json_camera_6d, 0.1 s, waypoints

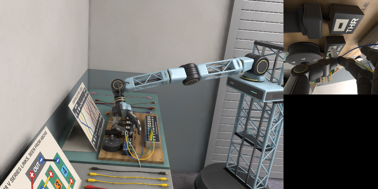R -94 214 1539, 17 93 -34, 99 -15 8, 0, tips 0 3 164, 30 81 178, 0 24 178, -30 80 178. Base. Camera 1612, 8 -94 -32
{"arm": {"position": [-0.094, 0.214, 1.539], "rotation": [-0.021, 0.347, 0.938, 0.985, -0.153, 0.079], "gripper": 0.000, "thumb": [0.000, 0.003, 0.164], "index": [0.030, 0.081, 0.178], "middle": [0.000, 0.024, 0.178], "ring": [-0.030, 0.080, 0.178]}, "base": [0.000, 0.000, 0.000]}

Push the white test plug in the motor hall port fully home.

{"arm": {"position": [-0.094, 0.223, 1.542], "rotation": [-0.021, 0.350, 0.937, 0.985, -0.155, 0.080], "gripper": 0.000, "thumb": [0.000, 0.013, 0.156], "index": [0.030, 0.080, 0.179], "middle": [0.000, 0.003, 0.171], "ring": [-0.030, 0.081, 0.179]}, "base": [0.000, 0.000, 0.000]}
